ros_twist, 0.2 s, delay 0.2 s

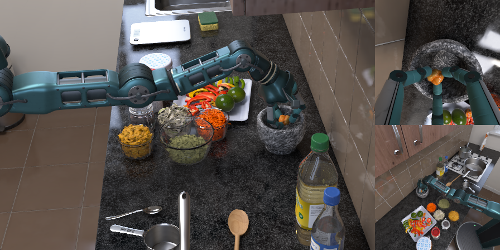R 652 -431 994, 23 -4 -97, -57 80 -17, 25, tips 0 -22 152, 16 9 152, -20 11 153. Camera -477 -1213 1951, 57 58 -58, 68 -73 -6

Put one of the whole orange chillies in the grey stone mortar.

twist: {linear: {x: 0.001, y: 0.001, z: 0.001}, angular: {x: 0.02, y: 0.00, z: -0.01}}
gripper: {position: 0.010}
thumb: {thumb_x: 0.000, thumb_y: 0.000, thumb_z: 0.000}
index: {index_x: -0.007, index_y: -0.007, index_z: -0.002}
middle: {middle_x: 0.005, middle_y: -0.004, middle_z: -0.004}
